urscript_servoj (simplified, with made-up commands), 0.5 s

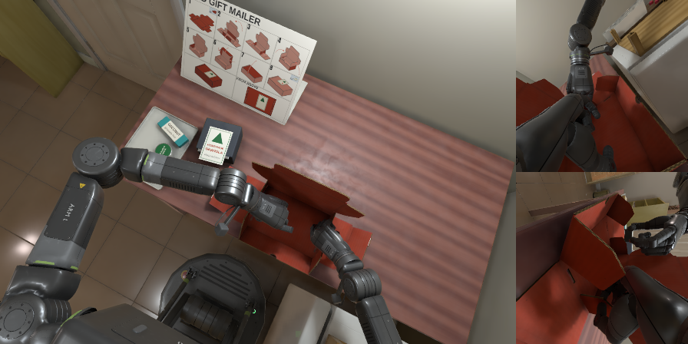R joints 45 69 -68 109 85 -22 -77, 469 -245 928, 69 0 -72, 0 100 0, 0, tips 17 37 106, 19 51 107, 7 45 63, -10 43 56, -22 41 51. L joints 80 21 -95 95 92 -39 -21, 402 -96 968, 3 -13 -99, -1 99 -13, 33, tips 16 -13 112, 16 -79 112, 6 -43 74, -10 -40 66, -21 -39 60. Torso joints 369. Base. Camera 273 -99 1870, 26 12 -96, 44 -90 1
right: servoj([0.7919, 1.2055, -1.1928, 1.9093, 1.4854, -0.3819, -1.3515])
right: rq_move(255)
right: set_thumb([0.017, 0.037, 0.106])
right: set_index([0.019, 0.051, 0.107])
right: set_middle([0.007, 0.045, 0.063])
right: set_ring([-0.010, 0.043, 0.056])
right: set_little([-0.022, 0.041, 0.051])
left: servoj([1.3958, 0.3589, -1.6644, 1.6644, 1.6123, -0.6746, -0.3615])
left: rq_move(167)
left: set_thumb([0.016, -0.013, 0.112])
left: set_index([0.016, -0.079, 0.112])
left: set_middle([0.006, -0.043, 0.074])
left: set_ring([-0.010, -0.040, 0.066])
left: set_little([-0.021, -0.039, 0.060])
set_torso([0.369])
set_base([0.000, 0.000, 0.0000])

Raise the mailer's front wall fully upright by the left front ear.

right: servoj([0.7850, 1.1886, -1.2004, 1.8813, 1.5028, -0.3818, -1.3785])
right: rq_move(254)
right: set_thumb([0.021, 0.060, 0.090])
right: set_index([0.024, 0.030, 0.089])
right: set_little([-0.021, 0.041, 0.051])
left: servoj([1.3314, 0.5852, -1.6408, 1.9509, 1.5583, -0.5067, -0.3118])
left: rq_move(186)
left: set_thumb([0.016, -0.018, 0.106])
left: set_index([0.016, -0.074, 0.107])
left: set_middle([0.006, -0.043, 0.075])
left: set_ring([-0.011, -0.040, 0.066])
set_base([0.000, 0.000, -0.0004])
